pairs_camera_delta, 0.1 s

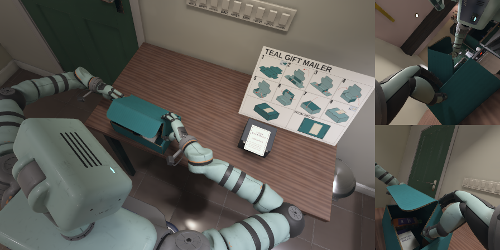R -83 10 840, -63 -1 77, -1 -100 -2, 58, tips 13 4 105, 17 76 106, 3 74 105. L -274 -91 976, 67 60 44, -61 11 78, 14, tips 13 -26 105, 18 -53 105, 4 -53 104. Base. Camera 1686, 2 -49 -87

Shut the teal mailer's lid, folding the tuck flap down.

R: position x=-2 y=+2 z=-10 rotation rx=-8.8 ry=-3.7 rz=+1.9 grip=-1 thumb thumb_x=+0 thumb_y=+0 thumb_z=+0 index index_x=+0 index_y=-1 index_z=+0 middle middle_x=+0 middle_y=-1 middle_z=+0 | L: position x=+1 y=+7 z=+10 rotation rx=-0.4 ry=-0.9 rz=+0.5 grip=-14 index index_x=+0 index_y=+1 index_z=+0 middle middle_x=+1 middle_y=+16 middle_z=-6 | base forward=+0 left=+0 turn_left=+0.0
